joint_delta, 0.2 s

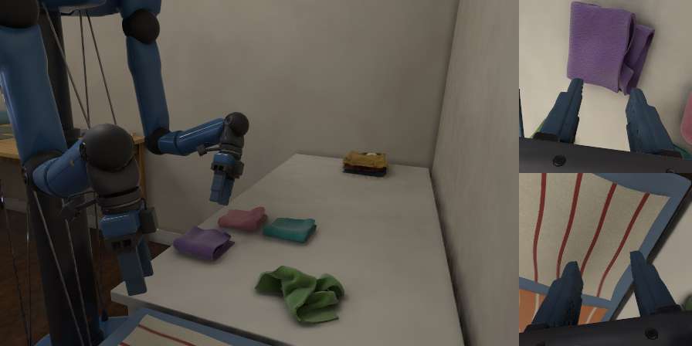R joints 22 14 102 4 -105 -49, 516 -373 942, 19 0 -98, -47 88 -9, 50. L joints -8 3 109 30 -105 16, 440 59 926, 0 -48 -88, 2 88 -48, 45. Torso joints 736. Base. Camera 895 -806 1287, -35 89 -28, 93 37 2

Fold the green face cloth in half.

R500500499500500500500 L499501499500500501500 B506496498
